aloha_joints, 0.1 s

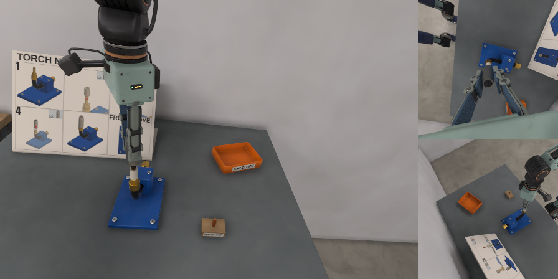R joints 14 28 9 79 -5 73 53, 567 -75 231, -1 0 -100, 85 53 -1, 25. Torso joints 355. Camera 195 -194 544, 81 -7 -59, 2 -99 15
[0.250, 0.492, 0.164, 1.385, -0.083, 1.277, 0.928, 0.18, 0.355]

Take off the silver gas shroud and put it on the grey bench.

[0.247, 0.483, 0.163, 1.341, -0.080, 1.331, 0.926, 0.00, 0.355]
